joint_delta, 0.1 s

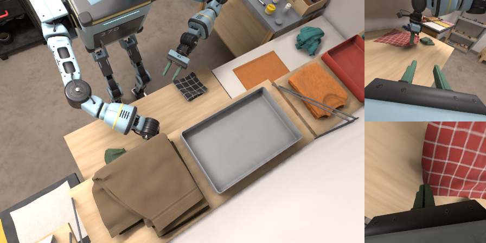R joints 106 15 -98 57 89 -71 -6, 636 -111 821, 6 7 -100, 76 -65 0, 2. L joints 63 68 -68 137 39 -15 21, 400 110 931, 45 -83 -34, -87 -49 1, 43. Torso joints 421. Base. Camera 921 -271 1988, -25 27 -93, 53 84 10

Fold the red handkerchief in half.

R502509500521497502507499 B500500500
